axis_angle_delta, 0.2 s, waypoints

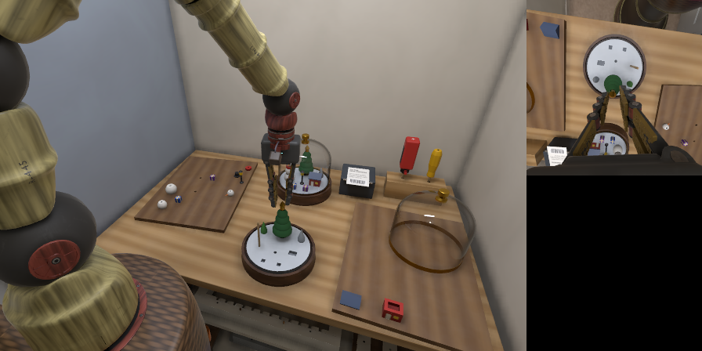R 463 -238 184, -1 0 -100, -10 99 0, 23. Base. Camera -164 -379 668, 81 24 -54, 27 -96 -3

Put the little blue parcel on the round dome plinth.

position: 2.1 7.5 3.1; rotation: -0.76 -0.59 -0.25 0.4; gripper: 3.1
base: 0.0 0.1 0.0
